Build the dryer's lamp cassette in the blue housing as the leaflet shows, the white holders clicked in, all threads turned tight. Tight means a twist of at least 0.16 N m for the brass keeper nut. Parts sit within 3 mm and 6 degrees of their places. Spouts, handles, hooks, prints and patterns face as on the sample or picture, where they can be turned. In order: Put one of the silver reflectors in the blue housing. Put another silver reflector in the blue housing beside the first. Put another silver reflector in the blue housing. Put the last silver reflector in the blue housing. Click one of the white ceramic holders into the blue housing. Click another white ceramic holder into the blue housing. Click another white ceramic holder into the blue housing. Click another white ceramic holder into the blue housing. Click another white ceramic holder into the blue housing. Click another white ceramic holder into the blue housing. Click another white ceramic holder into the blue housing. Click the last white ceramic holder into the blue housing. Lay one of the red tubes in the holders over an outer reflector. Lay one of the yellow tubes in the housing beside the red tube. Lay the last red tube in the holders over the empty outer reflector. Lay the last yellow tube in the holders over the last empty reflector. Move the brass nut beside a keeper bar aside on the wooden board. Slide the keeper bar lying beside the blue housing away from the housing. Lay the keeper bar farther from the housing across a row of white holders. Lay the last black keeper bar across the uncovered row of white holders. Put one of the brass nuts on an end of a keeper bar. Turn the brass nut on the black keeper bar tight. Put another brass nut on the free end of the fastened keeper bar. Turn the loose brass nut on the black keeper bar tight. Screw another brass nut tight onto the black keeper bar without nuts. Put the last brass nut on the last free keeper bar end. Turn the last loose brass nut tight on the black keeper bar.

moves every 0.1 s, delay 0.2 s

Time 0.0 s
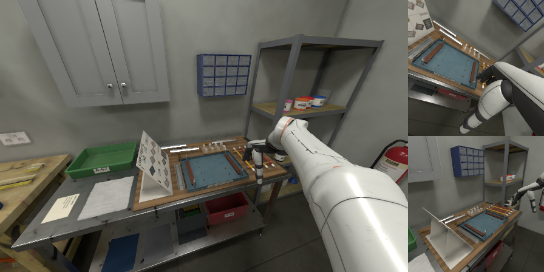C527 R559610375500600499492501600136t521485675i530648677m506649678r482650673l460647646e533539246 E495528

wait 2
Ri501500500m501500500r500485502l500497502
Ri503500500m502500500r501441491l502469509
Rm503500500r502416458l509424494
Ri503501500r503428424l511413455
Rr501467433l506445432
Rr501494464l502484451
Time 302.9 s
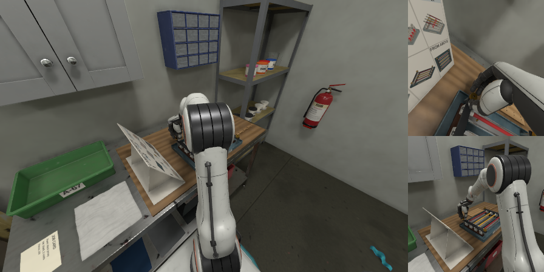C538 R459640427500600499434501575019t522546677i534586678m509587678r486557594l470555584e504541311 E458538

Rt500509498i499497499m500496498
R501499499500502500500t502524492i498491496m500488495r500501497l500501497
R501500499500509500500t503531489i498488495m499485494r500500496l501500496
R500499499500517500500t503528489i498487495r500500496l501501496
R500499499500521499500t503529489i497486495m499486494r500500496l501501496
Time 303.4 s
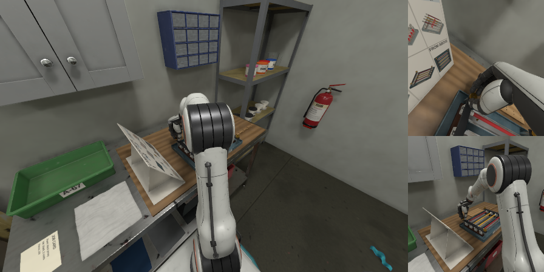C538 R459640427500600499436501577015t522549677i533583678m509586678r486558592l470556583e504541311 E458538

R500499500501521499500t504532487i497485494m500484493r500500496
R500499500501520500500t506535486i496483494m500482492r500501496l500501497
R500499500500519500500t507537484i496482493m499481491r500501496l500501497
R500499500500520499500r500501496l500501497
R501499500500521499500r499501496l500501497
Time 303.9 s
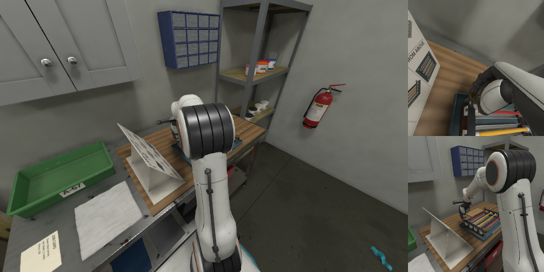C538 R459640427499600498472501596012t519550676i534582677m509586678r486558585l470558577e502539305 E458538

R501499500500522499500
R501500500500523499500t510537485m500480491r499501497l500501497
R502499500501516499500
Rr500502498
R502500500500502500500
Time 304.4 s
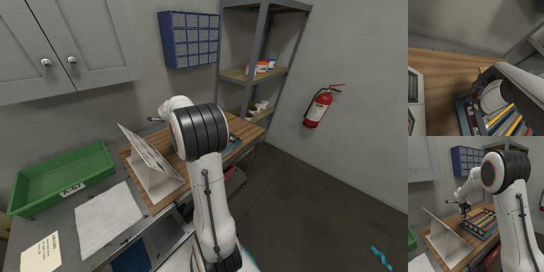C538 R459640427500600499508501600012t517551676i533581677m509586678r486559581l469559573e499539305 E458538

hold
Rt513537484r500501500
R502500499500511500500
R502500499500527500500
R502500499500534499500
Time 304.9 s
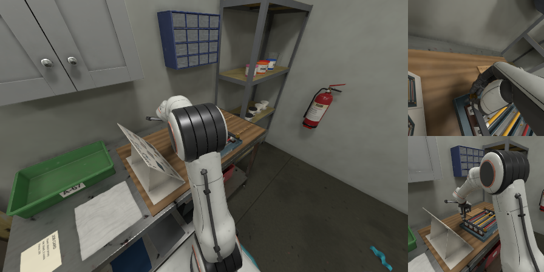C538 R459640427500600499513501599012t518550676i533581677m510586678r486560579l469559572e499539305 E458538

R502500499500525499500
R502500499500511499500t515537484m498478489
hold
hold
Rt511523492i498491496m498486494
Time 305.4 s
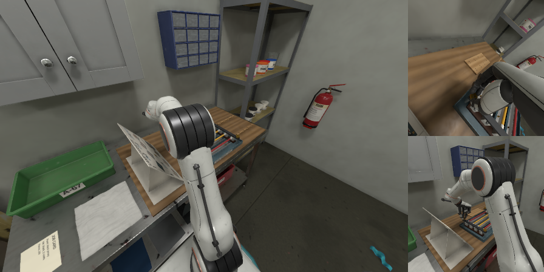C538 R458640427500600500549500587011t516551676i533580677m510587678r486561580l469559572e493542310 E458538

R503499498499501500500t502504499i500498499m500498499
Rt500499500i500501500m500501500
Rt500498500i499501500m501501500
Ri499502500m500501500
Rt501498500i499502500m500502500
Rt502492500i500509500m500506499r500499502l501498503
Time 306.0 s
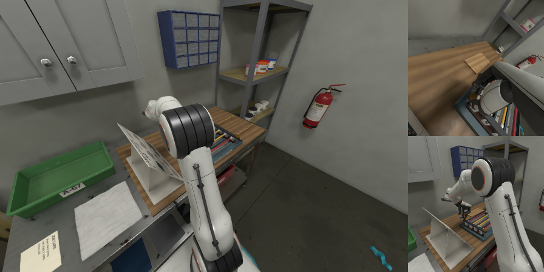C538 R459640427500600500550500587016t515548676i534582677m510589679r486561580l469559572e493542310 E458538

Rt504491501i500513501m499509499r500499505l500498504
Rt504493500i500514500m499505499r500496507l501497508
Rt503497501i499506501m499500500r500498508l500499506
R501496499t502499500i499500500m500497500r500500506
R503486496i500497500r500501505l501500502
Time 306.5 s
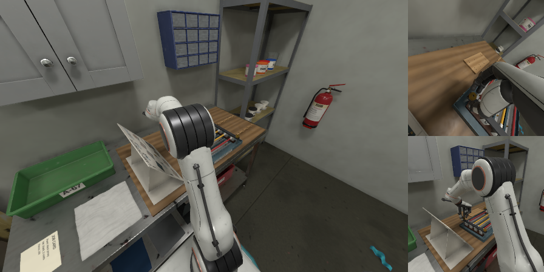C538 R459640427500600499550500586035t519540676i534595678m509598678r486559584l469557576e493542310 E458538

R509475491t501500500r500500503l501500502
R519470481r500500503l501500502
R529470471r500499502l500500503
R533471467
R532474467
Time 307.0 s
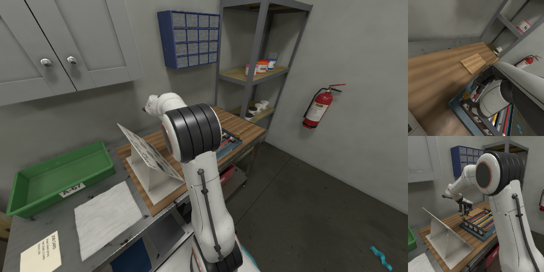C538 R463631423500600499550500587034t521539677i534594678m509595678r486558592l470556582e497539303 E458538

R533474467l501499501
R533474467
R532474468
R531477469
R526486474
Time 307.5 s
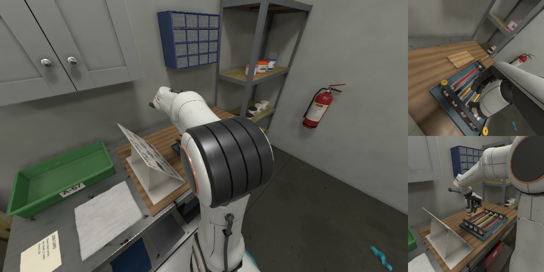C538 R481616405499600500550500587034t521539677i534594678m509595678r486557594l470555585e510534280 E458538

R518495481
R510499491
hold
hold
R499500500
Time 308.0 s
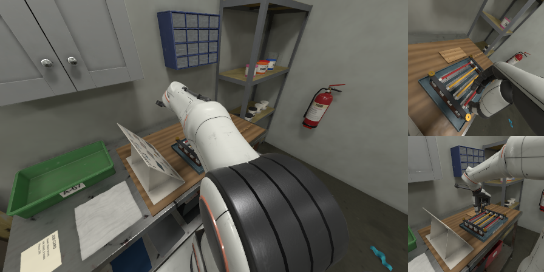C538 R492610393499600500550501587034t521539677i534594678m509595678r486557594l470555585e515535266 E458538

hold
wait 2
R501500500
hold
R500500500
hold
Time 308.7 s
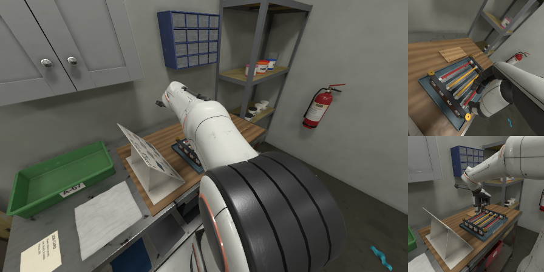C538 R492610393500600499550501587034t521539677i534594678m509595678r486557594l470555585e515535266 E458538

hold
hold
hold
hold
hold
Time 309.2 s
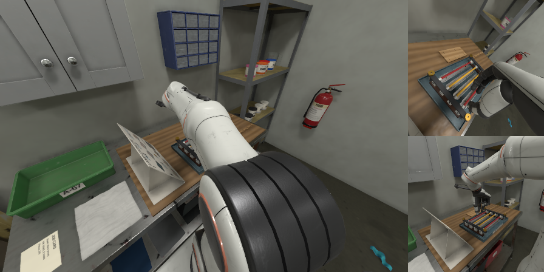C538 R492610393500600499550501587034t521539677i534594678m509595678r486557594l470555585e515535266 E458538

hold
hold
hold
hold
hold
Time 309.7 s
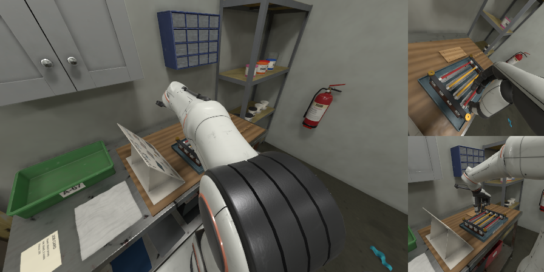C538 R492610393500600499550501587034t521539677i534594678m509595678r486557594l470555585e515535266 E458538

done
